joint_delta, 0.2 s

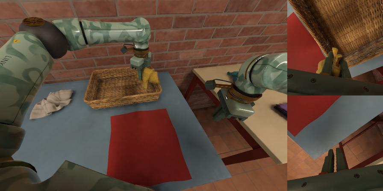R joints 101 51 -87 120 131 -114 17, 428 -208 170, -1 0 -100, 100 0 -1, 7. L joints 114 24 -105 77 137 -102 -25, 577 141 188, -1 0 -100, 95 -30 -1, 14. Torso joints 275. Base. Head 15 48. Camera 168 21 508, 65 17 -74, 26 -97 0

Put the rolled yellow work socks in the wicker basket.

R500500500500500500500501 L499502485473502507551495 B500500500
